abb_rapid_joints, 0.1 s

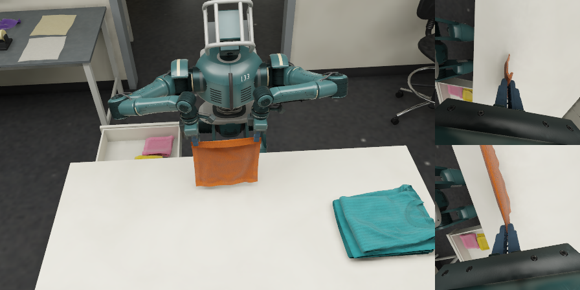R joints 102 47 -76 116 -70 102 -16, 371 -156 1089, -1 8 -100, 100 -2 -1, 4. L joints 115 35 -91 113 -65 90 -12, 368 85 1089, 0 -9 -100, 100 -1 0, 4. Torso joints 379. Base. Camera 1572 -74 2281, -70 0 -71, 4 100 -4
T_ROB_R: MoveAbsJ [101.9,46.7,-76.1,115.9,-70.1,101.9,-15.5], vmax, fine, tool0;
T_ROB_R: g_MoveTo 4.0;
T_ROB_L: MoveAbsJ [114.7,35.2,-90.7,112.8,-65.1,89.7,-12.2], vmax, fine, tool0;
T_ROB_L: g_MoveTo 4.0;
Set_torso [379.4];
Set_base [0.0,0.0,0.0];

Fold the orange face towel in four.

T_ROB_R: MoveAbsJ [103.2,46.4,-75.2,116.2,-68.2,102.9,-14.4], vmax, fine, tool0;
T_ROB_R: g_MoveTo 1.9;
T_ROB_L: MoveAbsJ [116.5,35.7,-90.6,113.1,-63.2,90.4,-12.5], vmax, fine, tool0;
T_ROB_L: g_MoveTo 2.6;
Set_base [-0.1,0.0,0.0];
